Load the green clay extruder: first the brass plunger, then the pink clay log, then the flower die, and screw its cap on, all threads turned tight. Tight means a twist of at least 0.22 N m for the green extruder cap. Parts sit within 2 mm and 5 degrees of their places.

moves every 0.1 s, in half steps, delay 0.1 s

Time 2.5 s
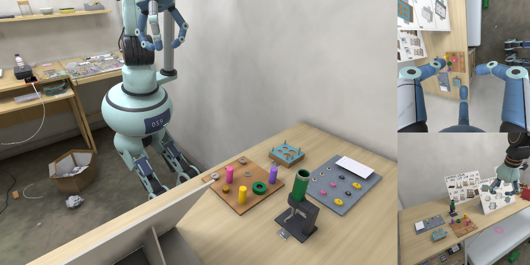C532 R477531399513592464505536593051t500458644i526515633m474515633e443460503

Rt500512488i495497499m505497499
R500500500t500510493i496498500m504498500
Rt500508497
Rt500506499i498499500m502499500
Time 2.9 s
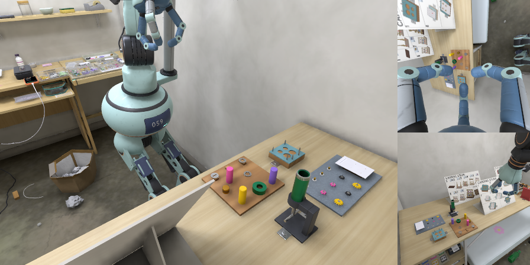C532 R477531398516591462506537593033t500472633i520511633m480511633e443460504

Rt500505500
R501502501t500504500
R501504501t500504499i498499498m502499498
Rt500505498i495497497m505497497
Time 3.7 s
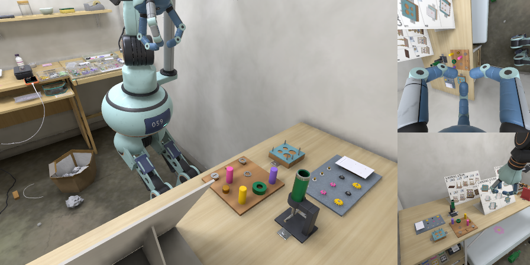C532 R477532399515591462505537593025t500479632i518510632m482510632e443460504

B516496506
B532493511
B544491515
B547490516
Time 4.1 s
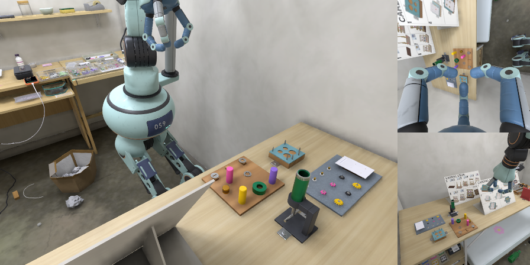C532 R487532390517591463503537593027t500479633i519511632m481511632e449460494

R500500500 B542491515
B529493510
B513497505
hold
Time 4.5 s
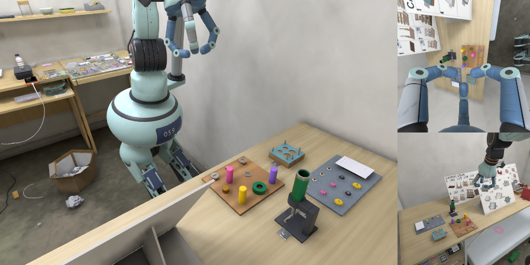C532 R498532379517591464500537593027t500479633i519511632m481511632e456460484

hold
hold
hold
hold
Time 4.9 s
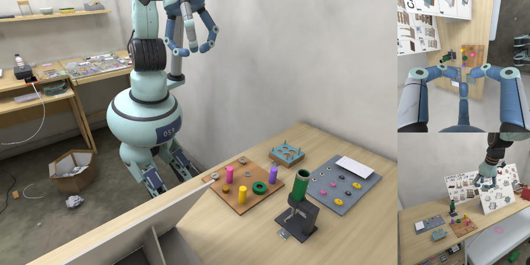C532 R497532380518591463500537593027t500479633i519511632m481511632e457460484

hold
hold
hold
R508522491
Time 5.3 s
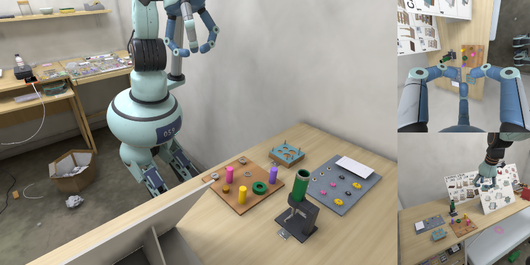C532 R497532380518591463500537593027t500479633i519511632m481511632e457460484

R520548483501500501500
R529574473507500501500
R532592467511502503500
R534606466510504501500
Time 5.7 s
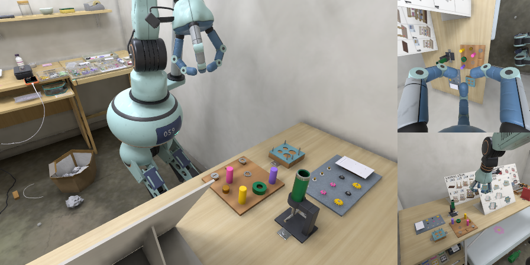C532 R503547375516593468500532595027t500479633i519511632m481511632e461460471

R532608470506506497500
R532612473501506496500
R529612473501506496500
R528614471511506503500
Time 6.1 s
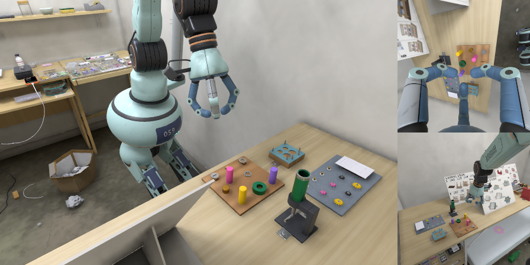C532 R509568369516594470504529596027t500479633i519511632m481511632e467462457

R528614471526506511500
R528608471536506518500
R524596476538504521500
R517572483527502515500
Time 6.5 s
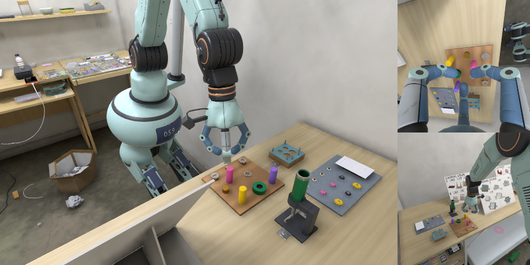C532 R515594363503600494506505600027t500479633i519511632m481511632e483478428

R510548490513502507500
R503524497
hold
R500500500
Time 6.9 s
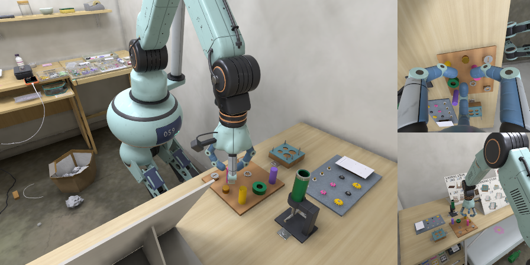C532 R516601362500600500507500600027t500479633i519511632m481511632e486483422

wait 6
R499498499
hold
R500500500
hold
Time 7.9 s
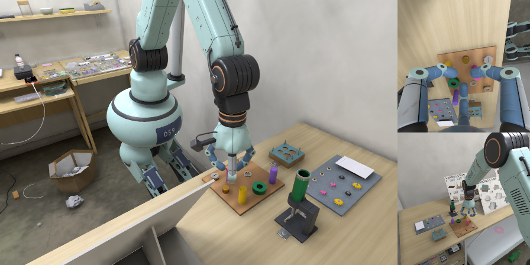C532 R516601362500600500507500600027t500479633i519511632m481511632e486483422

R500504500
R492520500
R483540500500502500500
R487546499
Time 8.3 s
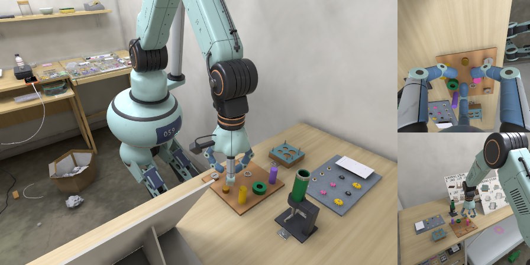C532 R514605362500600500508500600027t500479633i519511632m481511632e487485420

R496542499
R500524500
R501508501
hold
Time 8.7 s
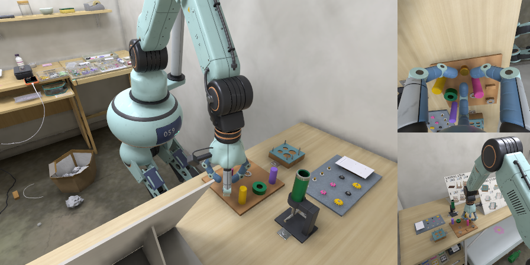C532 R514611362500600500508500600027t500479633i519511632m481511632e488487418

hold
hold
R500514503
R500526503
R501528501
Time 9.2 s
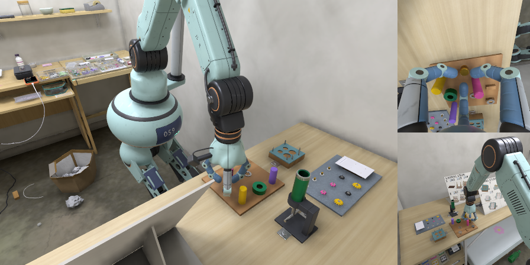C532 R514613362500600500508500600027t500479633i519511632m481511632e488489417

R500522500
R500514500
hold
hold
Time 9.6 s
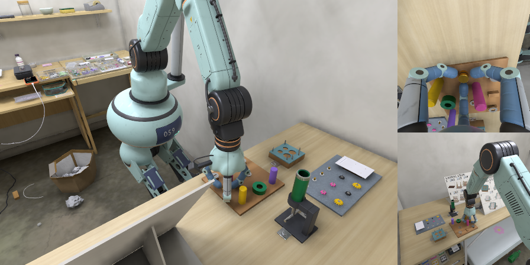C532 R514617362500600500508500600027t500479633i519511632m481511632e489490415

Rt500505500i496498500m504498500
hold
Rt500505500i496498500m504498500
Rt500504500i496498500m504498500
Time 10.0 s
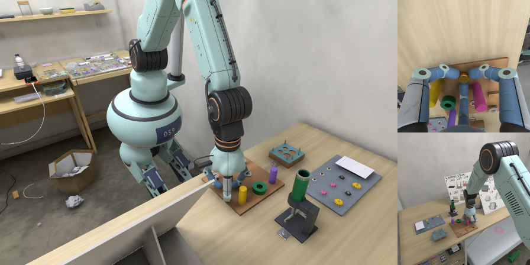C532 R514617362500600500508500600019t500483633i515509632m484509632e489490416

Rt500504500i496498500m504498500
Rt500499500i501500500m504497500
Rt500501498i498498498m502498498
Rt500503497i494496496m505497496
hold
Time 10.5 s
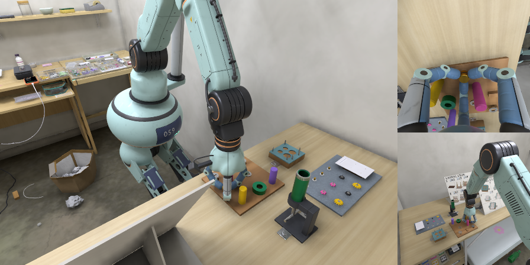C532 R514617362500600500508500600016t500484633i515508633m487508633e489490416

hold
R501470499i495498497
R507436496499500499500
R520406488487502493500
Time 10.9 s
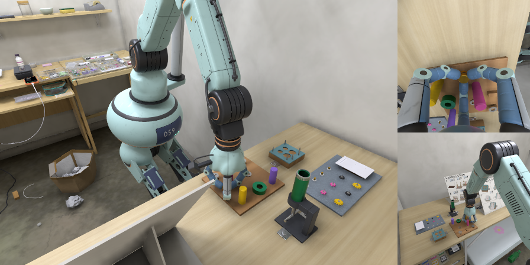C532 R514613362500600500508500600015t500484632i514508632m487507632e488487418

R534390480477504486500
R552386470464506476500
R565396463460506472500
R580406453474508478500
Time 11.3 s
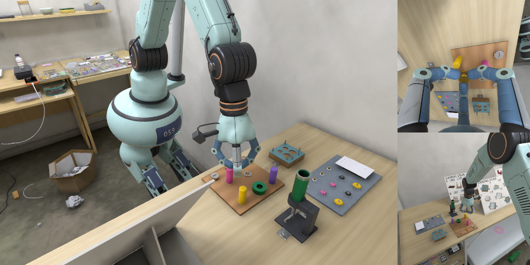C532 R524590356513597479513519597015t500485632i514508632m487507632e483475432

R587426445498510490500
R581452445517510505500t500504497i494496496m505497496
R563476456530506518500t500505497m506496495
R553484463534506522500m505497496
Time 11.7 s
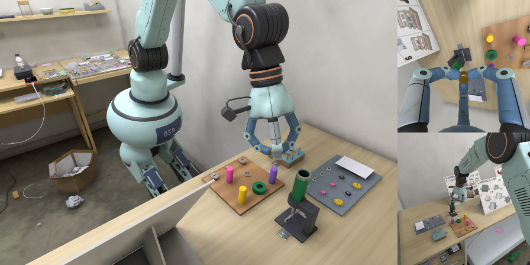C532 R541575345513597480519517597014t500485632i514508632m487507632e490485423

R546498470528504520500m506497497
R539514474520502514500i493496495m506497496
R524514484511502506500
R508508494504500501500
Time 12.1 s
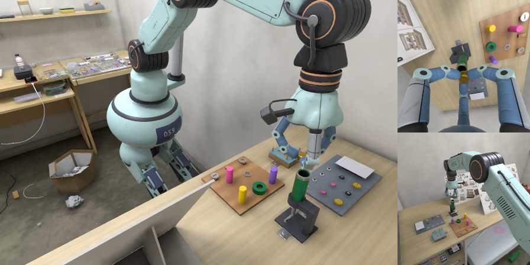C532 R550576339500600499521501598014t500485632i514507632m487507632e500505410

hold
hold
hold
hold
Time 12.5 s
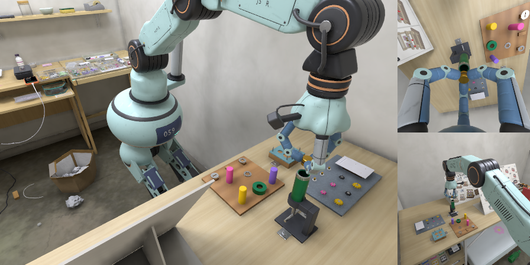C532 R550576339500600500521500598014t500485632i514507632m487507631e500505410

R500502500
R499506501
R499510501
R499510501
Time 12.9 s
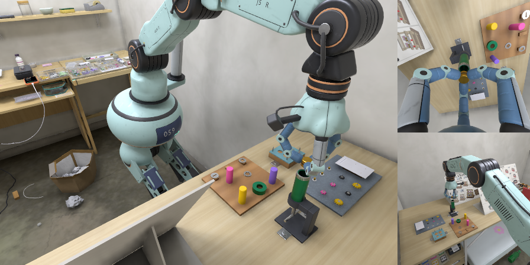C532 R550577339500600500521500598014t500485632i514507632m487507631e500505410

R500512503
R501510501
R500510500
R500510500
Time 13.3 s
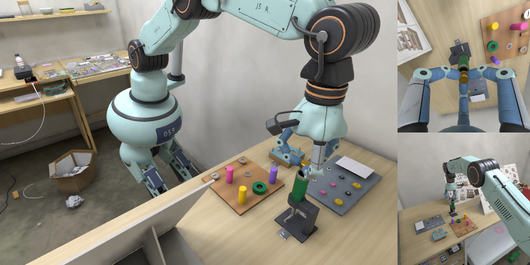C532 R550580340500600500521500598014t500485632i514507632m487507631e500505410

R500510500
R500510500
R500510500
R500508500t500504498i494496497m505497497
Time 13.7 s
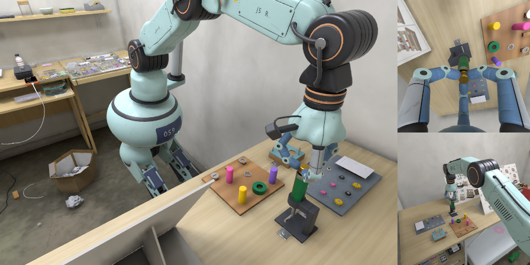C532 R550582340500600500521500598014t500485632i514507632m487507631e501506410

R500506500t500502499i497498499m502499499
R500502500t500499500i501500500m499500500
Rt500497500i502501500m498501500
Rt500496500i504502500m496502500
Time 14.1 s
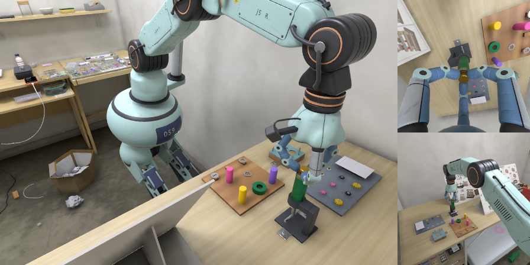C532 R550582340500600500521500598017t500483632i515508632m486508632e501506410

Rm497502500
Rt500498500
Rt500498500i501501500m499501500
Rm499501500
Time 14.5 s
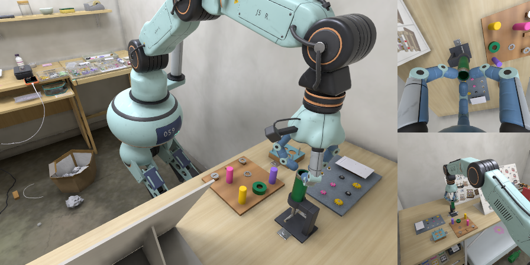C532 R550582340500600500521500598024t500480632i518510632m483509632e501506410

hold
Rm499501501
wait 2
R482492519491502494500t500497500i503502500m498502500
R462486536483504486500
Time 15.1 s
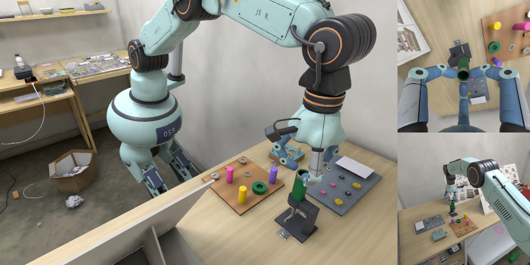C532 R550582340500600500521500598026t500479632i518510632m482510633e501506410

R448490550474510478500m498501500
R447506554469514475500
R443518559469516475500
R429534570484522482500
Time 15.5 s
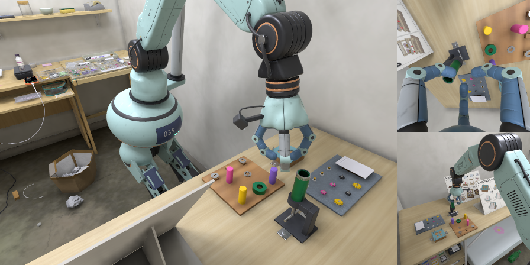C532 R539582350516596478530517594032t500476632i521512632m480512633e486478430

R416548580501526493500
R422562577511524500500
R431570567514522503500
R454562544
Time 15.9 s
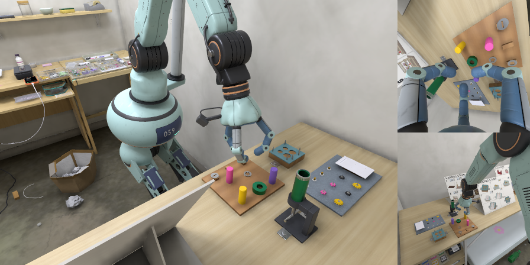C532 R523593366517595475548515587032t500476632i521512632m480512633e481473436

R475550523504504501500
R490528510
hold
hold
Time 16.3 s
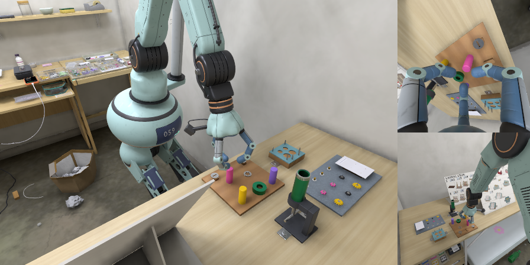C532 R518602371515596477551513585032t500476632i521512632m480512633e482474434

R500500500
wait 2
R500522500
R499544499
R499546499
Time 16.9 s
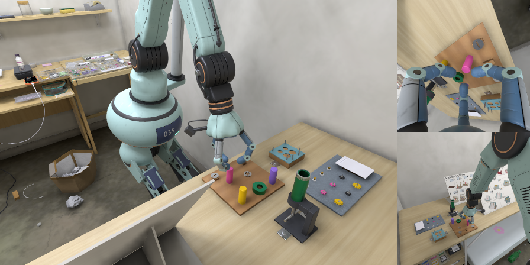C532 R518605371515596477551512585032t500476632i521512632m480512633e484476431

R500536500
R501520501
hold
hold
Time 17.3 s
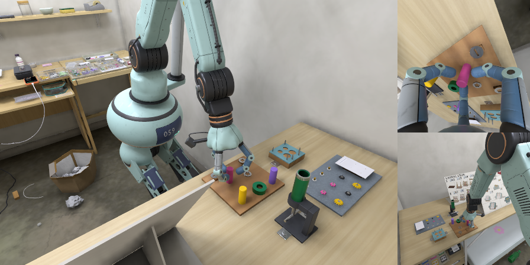C532 R518611371515596477551512585032t500476632i521512632m480512633e486479428

Rt500506501i496498501m504497500
hold
Ri496498500m505498500
Rt500504500i495497500m505498500
Rt500503500i495497500m505498500
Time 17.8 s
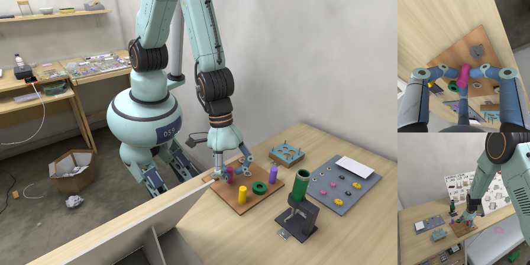C532 R518611371515596477551512585022t500482633i517510633m484509633e486479428

Rt500504500i495497500m505497500
Rt500500499i499499499m501499499
Rt500501498i496498497m503498497
Rt500504496i494497495m505497495
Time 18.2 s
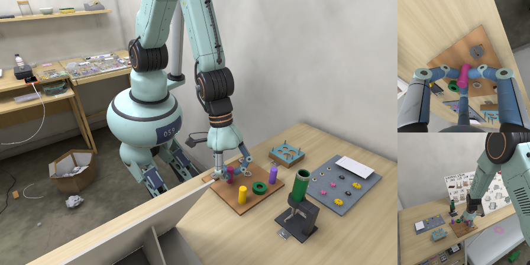C532 R518611371515596477551512585016t500483633i514508633m487508633e486479428

Rt500504498m505497497
Ri495497497m504498498
Rt500502499
hold
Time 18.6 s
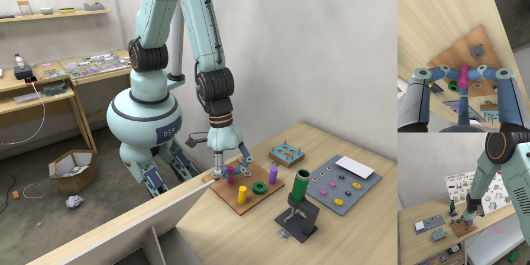C532 R518611371515596477551512585015t500484632i514508632m487507632e486479428

hold
R501470499
R506438494
R517410483499500499500
R532396470496500499500
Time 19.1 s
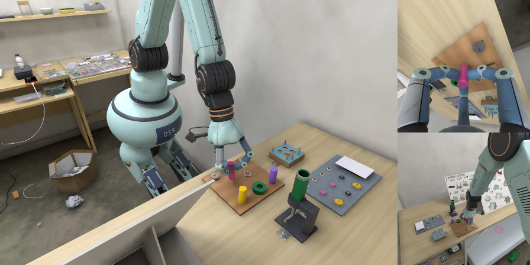C532 R519603370515596477551513585014t500484632i513507632m487507632e482474434

R548390454491498494500
R559400443489496492500
R570414431491496494500
R577430427499496499500
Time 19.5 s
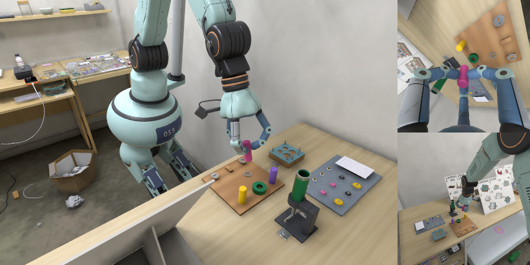C532 R530580359520594471550516585014t500484632i513507632m488507632e481472437

R578452426510494507500
R571472430521496515500
R559492440524498515500t500504498i495497497m504497498
R543508456517498511500i494496496m505496497
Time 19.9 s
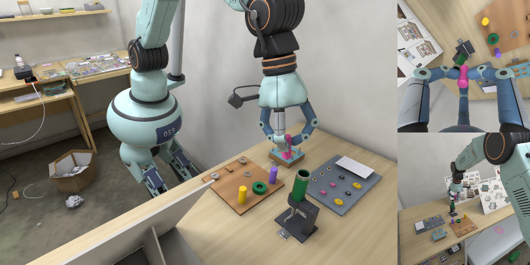C532 R546570344513597482546510588014t500484632i513507632m487507632e492486422

R528514474510498507500
R513508490i495497497m504497498
R503502497t500503498i497497497m503498498
hold
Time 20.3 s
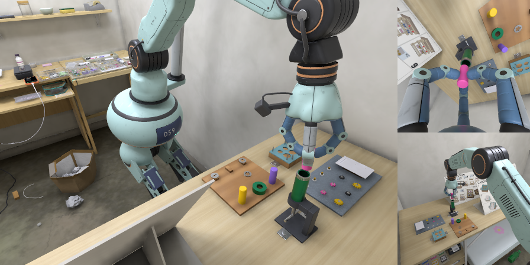C532 R551572339509599489545506589014t500484632i513507632m487507632e496494417

hold
hold
R500502500
R500504500503500503500
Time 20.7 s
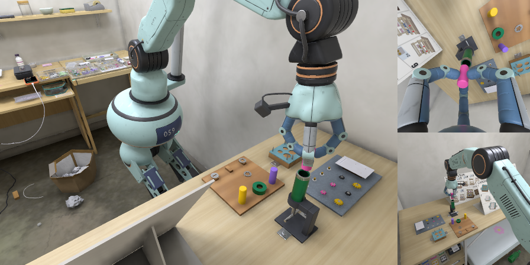C532 R550572339509599488545506589014t500484632i513507632m488507632e496494417

R500506500506500506500
R500508500509500506500
R500508500507500504500
R500508500
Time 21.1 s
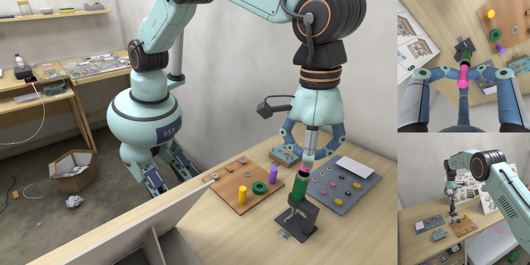C532 R550574339506600493545503589014t500484632i513507632m488507632e498498414

R500508500501500501500
R500510500
R500510500
R500510500
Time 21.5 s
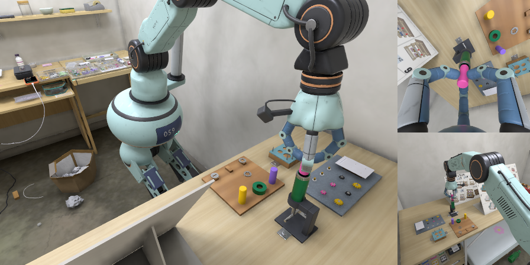C532 R550576340505600494545503589014t500484632i513507632m488507632e498499413

R500510500
R500510500
R500510500
R500510500
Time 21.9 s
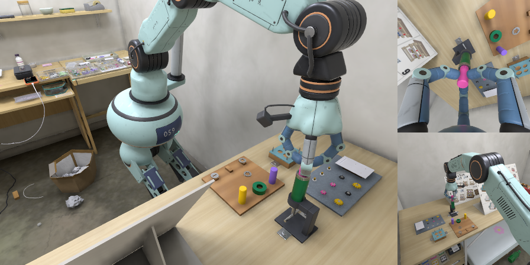C532 R550578339505600494545503589014t500484632i513507632m488507632e498500413

R500510500
R500510500
R500508500t500502499i498499499m501498499
Rt500500499i499500500m501500500
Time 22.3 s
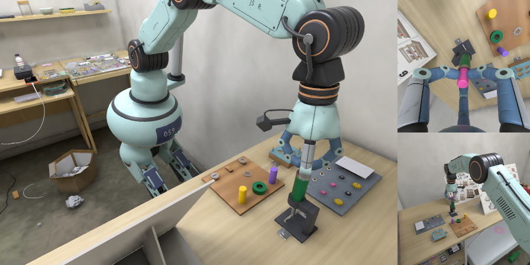C532 R550581339505600494545503589014t500484632i513507632m487507632e499500413

Rt500498500i502501500m498501500
R500500500t500496500i504502500m496502500
Rt500496500m496502500
Ri503502500m496502500
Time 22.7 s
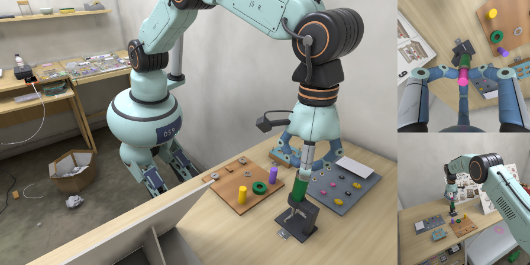C532 R550581339505600494545503589022t500480632i516509632m484509632e499500413

hold
Rm498501500
Ri501501500
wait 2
R489494526493500496500
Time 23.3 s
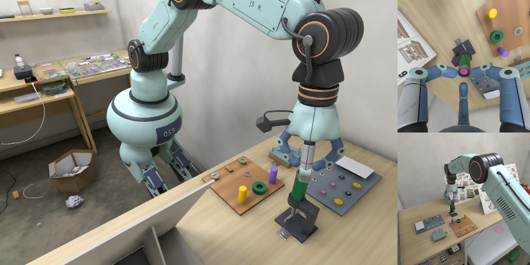C532 R550581339505600494545503589027t500478632i518510632m481510632e499500413

R475492551487498490500
R464502574477494483500
R460520581470490479500
R457532587474488483500
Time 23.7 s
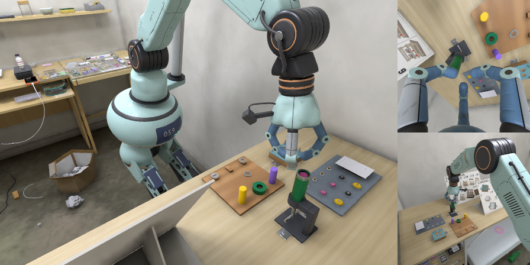C532 R546580349513598484543509590027t500478632i519511632m481510632e492485424

R453550594493488499500
R453566597516486515500
R461578585536488532500
R471582564543490536500
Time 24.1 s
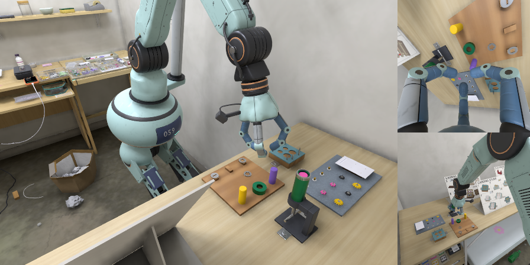C532 R535593371515597482533512594027t500478632i519511632m481510632e488477434

R483582537529494525500
R492574514513498510500
R496560504
R499544501
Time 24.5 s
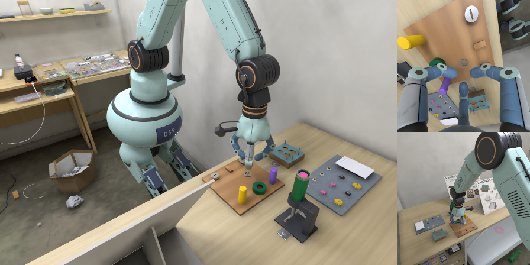C532 R532608379500600500529500596027t500478632i519511632m481510632e494484427

R500524500
hold
hold
hold
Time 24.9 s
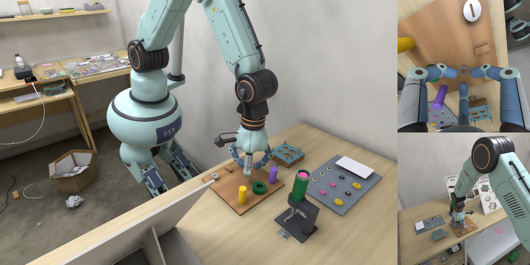C532 R532614379500600500529500596027t500478632i519511632m481510632e496487425

hold
R500512500
R499524499
R499524499
R499518499
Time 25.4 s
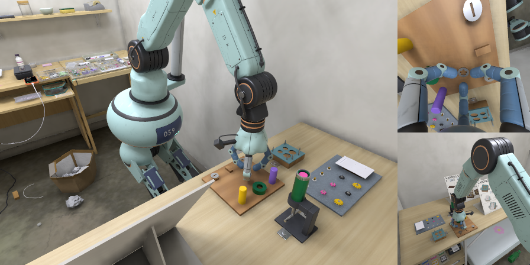C532 R531617378500600500529500596027t500478632i519511632m481510632e497489423

R500510500
hold
Rt500505501i496498501m504498501
hold
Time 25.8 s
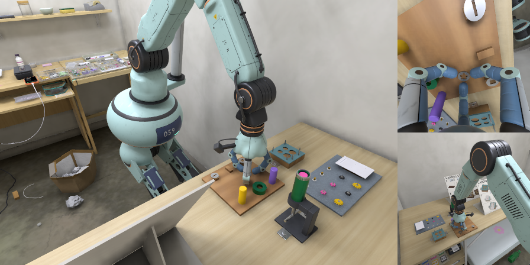C532 R531618378500600500529500596027t500479632i519511632m481510632e497489423

hold
Rt500504500i496498500m505498500
Rt500504500i495498500m505498500
Rt500504500i496498500m505498500
